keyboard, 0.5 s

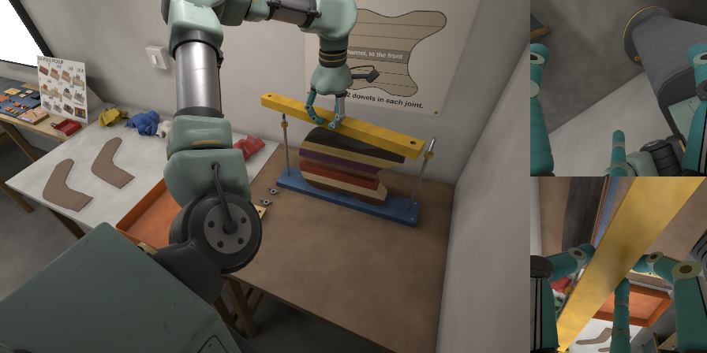R 116 439 632, 0 100 -1, -64 -1 -77, 36, tips 0 -36 147, 16 14 143, -16 14 143. L -572 255 77, 0 100 0, 60 0 80, 142, tips 0 82 147, 71 -41 147, -71 -41 147. Base. Camera 787, -8 70 71, 99 11 0

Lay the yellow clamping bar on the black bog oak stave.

R> d48 f8 w26 q10 x15 index 1 -1 0 middle -1 0 1
